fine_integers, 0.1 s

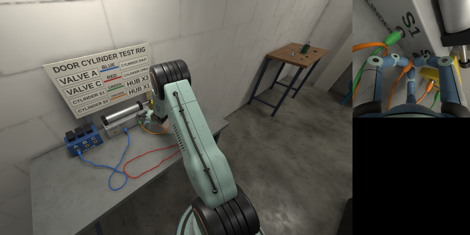R 593 -312 40, 72 -21 -66, 8 -93 37, 12, tips 0 -15 132, 11 6 132, -13 8 131. Base. Camera 19 143 704, 44 -59 -68, -80 -59 0
59329,-31192,3975,25867,3106,10799,1232,0,-1488,13164,1094,584,13181,-1318,758,13145,0,0,0

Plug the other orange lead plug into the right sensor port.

59608,-31235,3974,25876,3077,10787,8,0,-1114,12948,1048,623,13218,-938,324,12838,0,-1,0
